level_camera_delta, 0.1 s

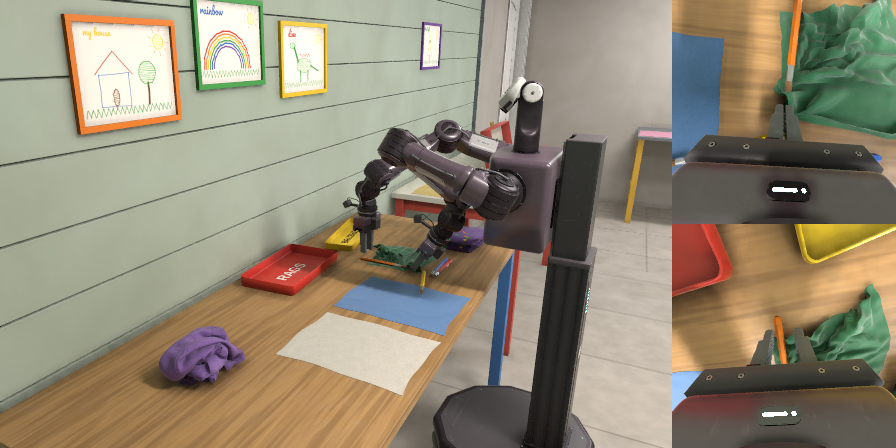R 109 659 1780, 0 100 0, 56 0 83, 30. L 265 682 1669, -45 85 27, 49 -2 87, 2. Base. Camera 1486, 0 31 95, 100 0 0

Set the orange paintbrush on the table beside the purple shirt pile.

R492516495500496501500 L500500500500500500498 B500500500
